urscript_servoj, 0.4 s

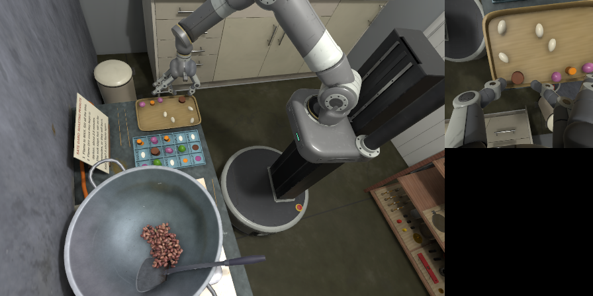R joints 31 51 -3 92 3 50 -59, 557 -282 62, 1 17 -99, 100 0 1, 49, tips 0 -37 176, 30 125 157, 0 35 179, -30 122 159. Torso joints 775. Base. Camera 615 505 950, -21 -47 -86, -98 11 18
servoj([0.5469, 0.8904, -0.0563, 1.6052, 0.0522, 0.8782, -1.0300])
rq_move(173)
set_thumb([0.000, -0.037, 0.176])
set_index([0.030, 0.125, 0.157])
set_middle([0.000, 0.035, 0.179])
set_ring([-0.030, 0.122, 0.159])
set_torso([0.775])
set_base([0.000, 0.000, 0.0000])

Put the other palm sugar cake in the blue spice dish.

servoj([0.5533, 0.9606, -0.0450, 1.5840, 0.0736, 0.8225, -1.0237])
rq_move(203)
set_thumb([0.000, -0.028, 0.176])
set_index([0.030, 0.124, 0.157])
set_middle([0.000, 0.025, 0.178])
set_ring([-0.030, 0.124, 0.157])
